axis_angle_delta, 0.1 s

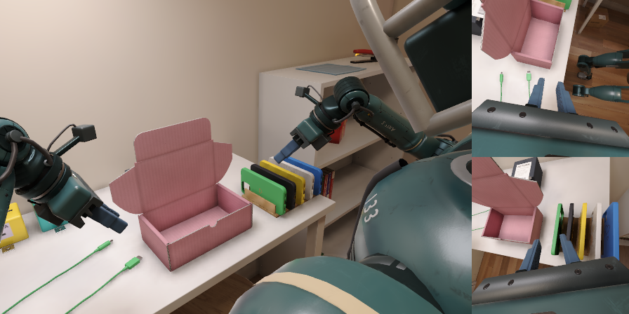R 470 -201 169, 58 29 -76, 32 -94 -12, 38. L 474 214 173, 3 -58 -82, -100 -2 -2, 24. Base. Camera 4 331 485, 70 -58 -42, -64 -77 -2

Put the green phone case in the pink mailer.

right position: 2.3 0.9 -2.4; rotation: -0.35 0.46 -0.81 15.3; gripper: 2.8
left position: 0.2 -0.4 -0.7; rotation: 0.77 0.45 -0.46 3.3
base: 0.0 0.0 0.0
